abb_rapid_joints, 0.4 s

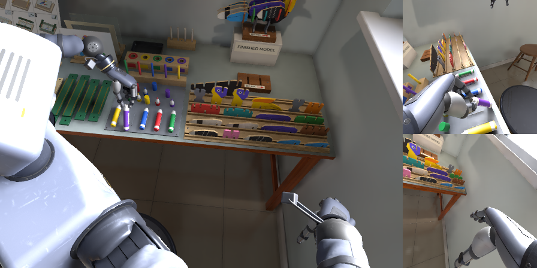R joints 2 127 -25 123 86 -20 39, 436 -427 995, 0 0 -100, 100 0 0, 96, tips 15 -12 123, 21 106 124, 4 106 125, -13 107 122, -28 104 102. L joints 22 82 -39 114 113 -54 -24, 378 285 880, -33 -26 -91, -69 72 5, 3, tips 15 -34 125, 16 -59 126, 6 -44 73, -10 -40 65, -21 -39 59. Torso joints 673. Base. Camera 79 -320 1649, 44 34 -83, 69 -72 6
T_ROB_R: MoveAbsJ [2.1,126.9,-25.5,123.1,86.4,-20.3,39.1], vmax, fine, tool0;
T_ROB_R: g_MoveTo 96.0;
T_ROB_R: Set_thumb [14.9,-12.0,123.1];
T_ROB_R: Set_index [21.1,105.6,124.2];
T_ROB_R: Set_middle [3.9,106.3,125.3];
T_ROB_R: Set_ring [-12.6,106.7,121.6];
T_ROB_R: Set_little [-28.2,104.3,102.2];
T_ROB_L: MoveAbsJ [21.8,82.0,-38.6,113.6,113.3,-53.8,-24.2], vmax, fine, tool0;
T_ROB_L: g_MoveTo 2.7;
T_ROB_L: Set_thumb [14.6,-33.9,124.7];
T_ROB_L: Set_index [15.6,-59.5,125.6];
T_ROB_L: Set_middle [6.3,-43.8,73.3];
T_ROB_L: Set_ring [-9.8,-40.3,64.8];
T_ROB_L: Set_little [-21.5,-39.2,58.9];
Set_torso [673.0];
Set_base [0.0,0.0,0.0];

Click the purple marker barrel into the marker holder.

T_ROB_R: MoveAbsJ [2.2,126.9,-25.5,123.1,86.4,-20.3,39.1], vmax, fine, tool0;
T_ROB_L: MoveAbsJ [21.3,82.3,-38.5,113.7,114.8,-53.6,-24.4], vmax, fine, tool0;
T_ROB_L: g_MoveTo 0.0;
T_ROB_L: Set_thumb [14.9,-36.6,124.1];
T_ROB_L: Set_index [15.9,-57.4,125.6];
T_ROB_L: Set_middle [6.2,-43.7,73.0];
T_ROB_L: Set_ring [-9.8,-40.4,64.7];
T_ROB_L: Set_little [-21.3,-39.2,58.8];
